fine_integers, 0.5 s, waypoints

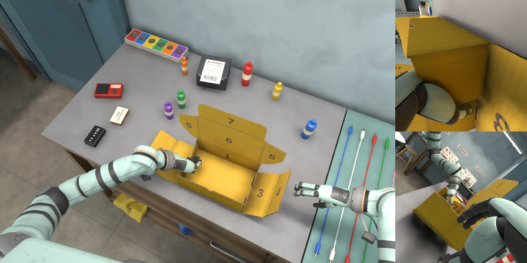R 518 -250 127, 0 41 -91, -2 91 41, 56, tips 12 5 105, 18 74 106, 3 73 105. L 527 110 21, 70 3 -71, -3 100 1, 0, tips 12 -35 104, 15 -45 104, 2 -43 105. Base. Camera 167 -96 903, 46 24 -86, 44 -90 -1
51820,-25024,12709,262,-30707,-6608,5593,1246,485,10453,1794,7351,10571,318,7325,10493,52688,10990,2119,-262,23665,254,0,1161,-3456,10353,1484,-4470,10426,172,-4349,10548,0,0,0

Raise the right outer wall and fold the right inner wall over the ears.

51853,-23359,8424,259,-30697,-6603,5613,1233,576,10422,1791,7370,10570,322,7266,10535,52859,11125,1383,-1,23369,728,0,1583,-5688,9286,1676,-3091,9770,385,-3433,10071,25,-3,1
